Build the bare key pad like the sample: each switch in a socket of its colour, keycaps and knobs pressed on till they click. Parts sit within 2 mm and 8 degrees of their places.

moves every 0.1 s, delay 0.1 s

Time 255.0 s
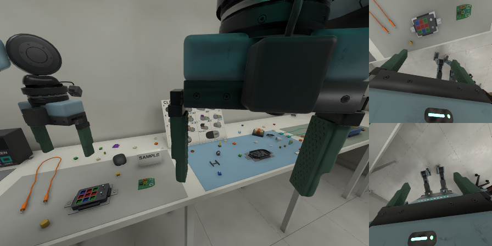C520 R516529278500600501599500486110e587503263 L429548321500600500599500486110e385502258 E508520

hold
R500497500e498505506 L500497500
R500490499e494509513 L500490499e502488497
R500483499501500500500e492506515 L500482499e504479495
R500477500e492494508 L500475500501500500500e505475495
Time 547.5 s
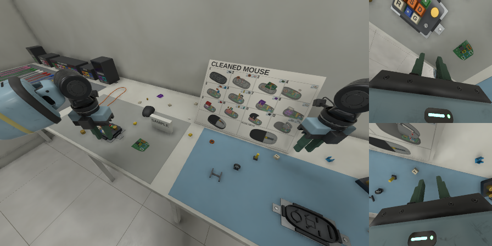C543 R606598318499600500600501501030e641551250 L426598332500600499600500501030e380554271 E500543

B481464491
B481465492
B482467492
B483468493
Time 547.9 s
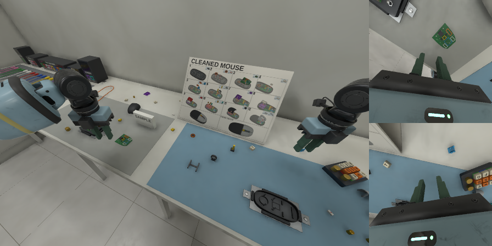C543 R606598318499600500600501501030e643551248 L426598332500600499600500501030e382554270 E500543

B484470493
B485472493
B487474494
B488477495
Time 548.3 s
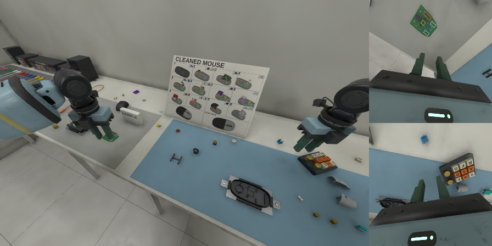C543 R606598318499600500600501501030e641551250 L426598332500600499600500501030e380554271 E500543

B489479495
B490482495
B492485496
B494488497
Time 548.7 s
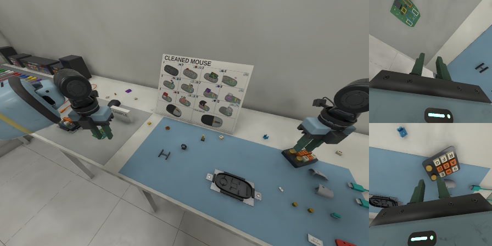C543 R606598318499600500600501501030e641551250 L426598332500600499600500501030e380554271 E500543

B495490498
B496493499
B498496499
hold
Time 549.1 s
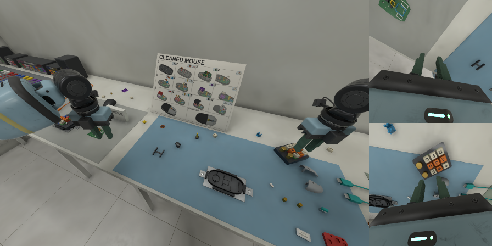C543 R606598318499600500600501501030e641551250 L426598332500600499600500501030e380554271 E500543

hold
hold
hold
hold
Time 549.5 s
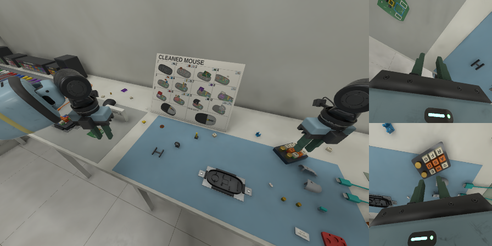C543 R606598318499600500600501501030e641551250 L426598332500600499600500501030e380554271 E500543

R514500505
R528500510
R541500514
R550501518
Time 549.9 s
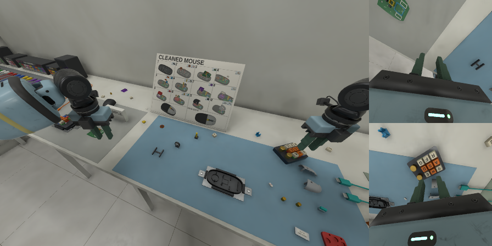C543 R612598321499600500600501501030e642551249 L426598332500600499600500501030e380554271 E500543

R556501521
R558500521
R555500519501500499500
R547500517e491495517
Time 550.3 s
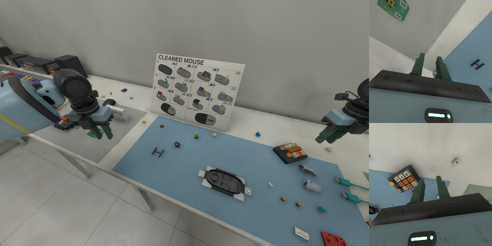C543 R632598328499600499600501501030e640552253 L426598332500600499600500501030e380554271 E500543

R536500514
R526499510
R514500506
hold
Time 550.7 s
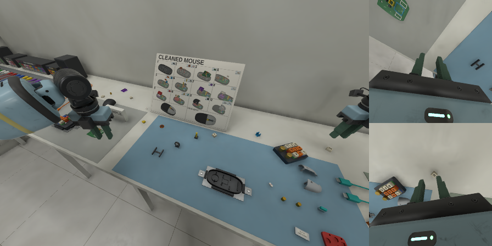C543 R652598335499600499600501501030e636550260 L426598332500600499600500501030e380554271 E500543

hold
hold
R500500500
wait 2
R500509496500518500500
